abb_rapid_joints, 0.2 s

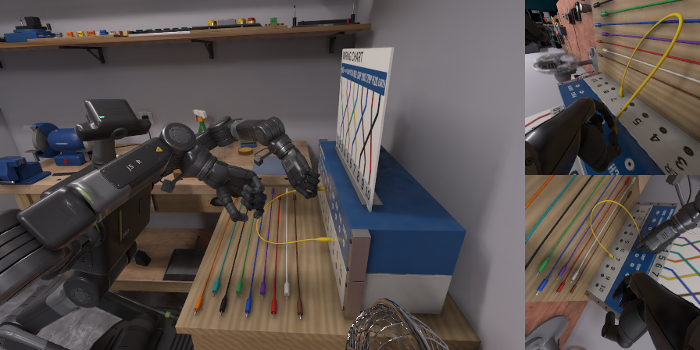R joints 149 46 -100 112 80 -79 -15, 541 -216 195, 56 -61 -56, 55 78 -31, 12, tips 17 28 107, 18 66 108, 7 43 74, -10 40 66, -21 39 60. L joints 127 22 -94 75 93 -52 -61, 701 31 142, 80 14 -58, 5 95 30, 1, tips 18 -36 106, 20 -57 108, 6 -45 63, -10 -43 55, -22 -42 51. Torso joints 136. Base. Camera 612 -694 513, -9 91 -41, 100 8 -4
T_ROB_R: MoveAbsJ [149.1,46.0,-100.4,112.4,80.3,-79.3,-14.6], vmax, fine, tool0;
T_ROB_R: g_MoveTo 11.7;
T_ROB_R: Set_thumb [17.1,27.9,106.5];
T_ROB_R: Set_index [17.5,66.0,108.3];
T_ROB_R: Set_middle [6.5,43.1,74.2];
T_ROB_R: Set_ring [-9.8,40.1,65.6];
T_ROB_R: Set_little [-21.2,39.1,59.8];
T_ROB_L: MoveAbsJ [126.8,21.9,-94.1,74.6,93.4,-52.2,-61.1], vmax, fine, tool0;
T_ROB_L: g_MoveTo 0.6;
T_ROB_L: Set_thumb [17.5,-35.7,105.7];
T_ROB_L: Set_index [20.3,-57.2,108.3];
T_ROB_L: Set_middle [6.3,-45.4,62.6];
T_ROB_L: Set_ring [-9.9,-42.7,55.5];
T_ROB_L: Set_little [-21.8,-41.9,50.8];
Set_torso [136.1];
Set_base [0.0,0.0,0.0];

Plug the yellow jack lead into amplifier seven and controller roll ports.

T_ROB_R: MoveAbsJ [149.1,46.0,-100.5,112.4,80.3,-79.3,-14.6], vmax, fine, tool0;
T_ROB_R: Set_thumb [17.0,27.8,106.6];
T_ROB_R: Set_index [17.5,65.9,108.2];
T_ROB_R: Set_middle [6.5,43.1,74.3];
T_ROB_R: Set_ring [-9.9,40.1,65.2];
T_ROB_R: Set_little [-21.6,39.7,59.1];
T_ROB_L: MoveAbsJ [126.3,21.4,-93.8,72.9,93.8,-52.3,-62.5], vmax, fine, tool0;
T_ROB_L: g_MoveTo 0.0;
T_ROB_L: Set_thumb [20.3,-56.1,92.7];
T_ROB_L: Set_index [23.0,-37.6,94.9];
T_ROB_L: Set_middle [6.3,-45.4,63.2];
T_ROB_L: Set_ring [-10.1,-42.0,56.0];
T_ROB_L: Set_little [-21.1,-41.5,51.4];
